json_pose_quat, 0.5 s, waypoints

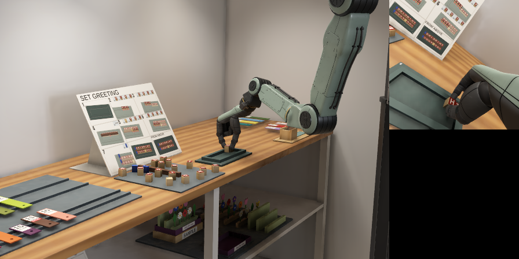R 395 -480 891, 0 0 -100, 79 -62 0, 6, tips 20 39 148, 21 74 150, 8 53 78, -14 50 69. Base. Camera 586 1801 1419, -3 -98 -20, -100 2 1
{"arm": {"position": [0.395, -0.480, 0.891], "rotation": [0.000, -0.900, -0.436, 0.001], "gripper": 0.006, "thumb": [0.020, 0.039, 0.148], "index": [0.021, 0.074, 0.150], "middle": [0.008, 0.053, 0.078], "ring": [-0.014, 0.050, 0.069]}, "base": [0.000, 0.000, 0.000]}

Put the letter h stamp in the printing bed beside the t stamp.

{"arm": {"position": [0.395, -0.481, 0.890], "rotation": [-0.001, -0.900, -0.436, 0.001], "gripper": 0.009, "thumb": [0.020, 0.036, 0.149], "index": [0.021, 0.077, 0.150], "middle": [0.008, 0.052, 0.079], "ring": [-0.014, 0.049, 0.069]}, "base": [0.000, 0.000, -0.001]}
